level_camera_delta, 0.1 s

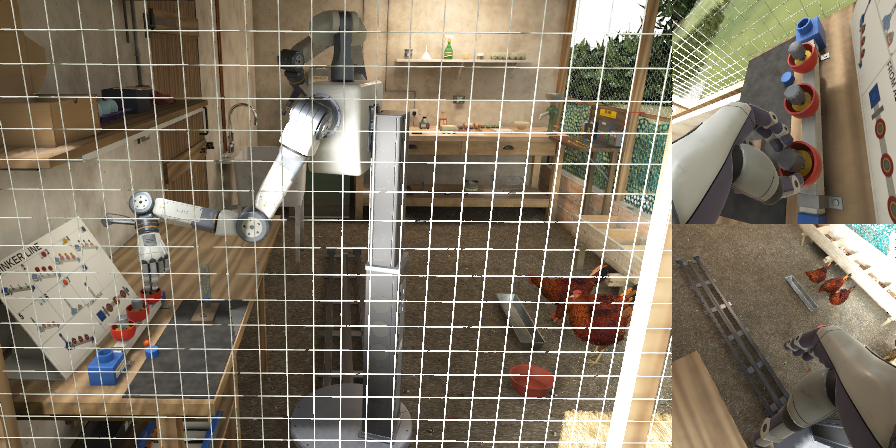R -141 221 2012, -34 92 19, 82 18 55, 96, tips 15 -12 123, 21 106 124, 4 106 125, -13 107 122, -28 104 102. L -519 621 1372, 0 100 0, -44 0 90, 35, tips 15 -21 125, 24 -72 125, 6 -72 125, -10 -40 66, -21 -39 59. Base. Camera 1571, 0 31 95, 100 -1 0

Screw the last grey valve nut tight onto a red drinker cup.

R500500500 L499501500500500500500t500500500i500500500l500500500 B500500500
